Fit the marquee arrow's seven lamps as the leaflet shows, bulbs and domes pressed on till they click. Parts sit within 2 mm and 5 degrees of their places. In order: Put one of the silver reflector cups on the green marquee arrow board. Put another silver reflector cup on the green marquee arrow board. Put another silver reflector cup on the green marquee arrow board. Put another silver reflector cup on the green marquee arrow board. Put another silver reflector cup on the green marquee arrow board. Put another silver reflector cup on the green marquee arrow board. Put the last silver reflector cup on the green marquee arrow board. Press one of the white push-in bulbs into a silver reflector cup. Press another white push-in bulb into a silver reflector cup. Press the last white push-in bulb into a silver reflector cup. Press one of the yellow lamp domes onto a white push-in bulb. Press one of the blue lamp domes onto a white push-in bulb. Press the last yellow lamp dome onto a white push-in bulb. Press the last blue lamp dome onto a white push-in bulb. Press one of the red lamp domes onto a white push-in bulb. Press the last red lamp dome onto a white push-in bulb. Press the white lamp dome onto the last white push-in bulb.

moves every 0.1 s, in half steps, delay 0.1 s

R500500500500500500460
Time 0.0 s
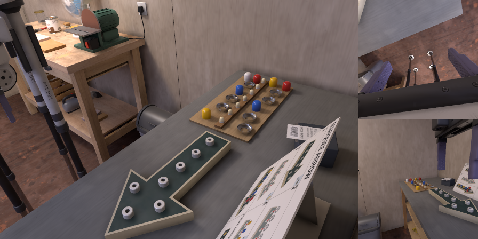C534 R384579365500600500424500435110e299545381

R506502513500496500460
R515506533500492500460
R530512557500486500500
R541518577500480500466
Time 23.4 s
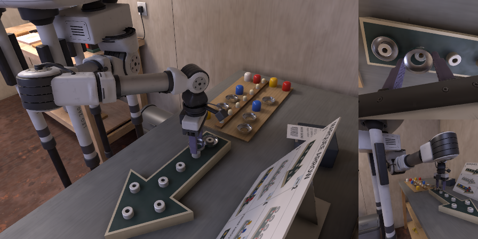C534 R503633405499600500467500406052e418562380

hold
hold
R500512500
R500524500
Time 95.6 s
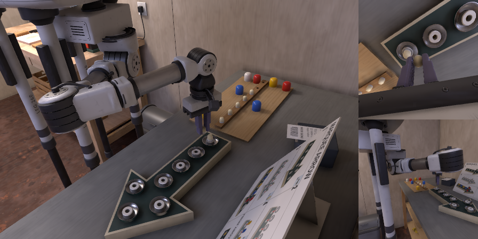C534 R508626410500600500414500449017e423575376

R477508464
hold
hold
hold
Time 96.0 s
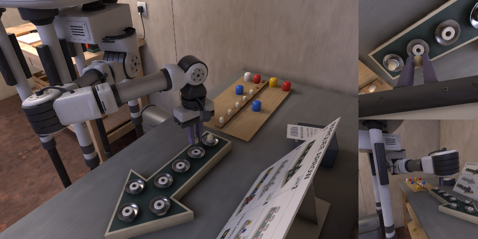C534 R503627404499600500414500449017e418576378

hold
R500516498
R500530498
R500536498
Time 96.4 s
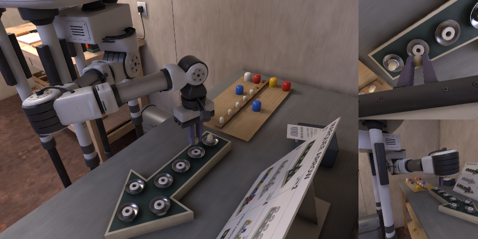C534 R503629404499600500414499449017e418577378

R500530500
R500524500
R500518500
R502514500
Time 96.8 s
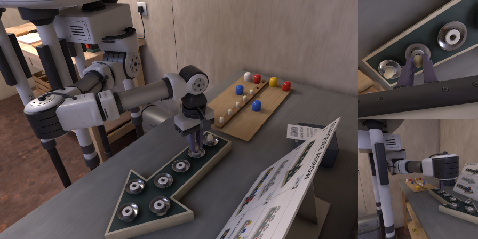C534 R504635404499600500414499449017e418580378

R500514500
R500518500
R500518500
R500522500e498518498
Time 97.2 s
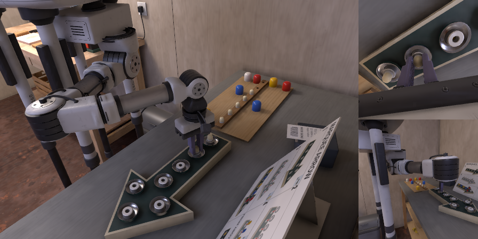C534 R504637404500600500414500449017e418581378

R500522500
R500524500
R500520500
R500514500
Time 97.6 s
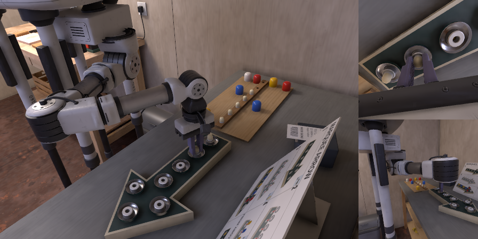C534 R504637404500600500414500449017e418582378

R500504500502500500500
R500498500
R500494500
R500492500
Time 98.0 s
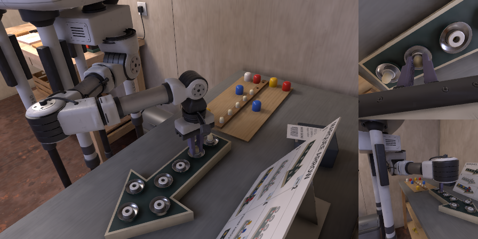C534 R504637404500600500414500449017e417582378

hold
hold
R500492500500500500513
hold
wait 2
